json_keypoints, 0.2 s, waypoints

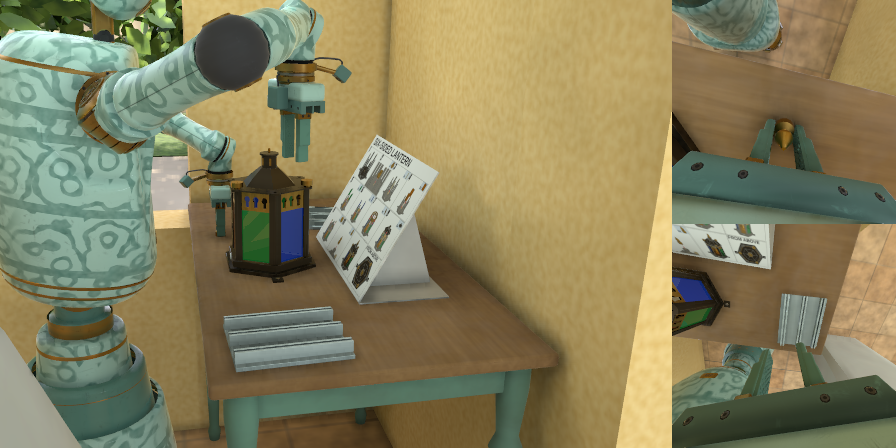R 359 -280 1102, -1 -1 -100, 20 -98 0, 34. L 360 277 796, 0 -1 -100, 18 98 -1, 26. Base. Camera -42 -1388 1336, 38 88 -29, 92 -39 2
{"right": {"points": [359.4, -279.5, 1221.9, 353.1, -253.8, 1101.8, 364.1, -306.6, 1102.0]}, "left": {"points": [360.5, 278.3, 916.2, 364.5, 300.1, 796.0, 356.4, 254.7, 796.4]}, "base": [0.0, 0.0, 0.000]}

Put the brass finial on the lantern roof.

{"left": {"points": [361.0, 278.3, 931.8, 364.0, 295.2, 811.6, 357.6, 259.6, 811.9]}}
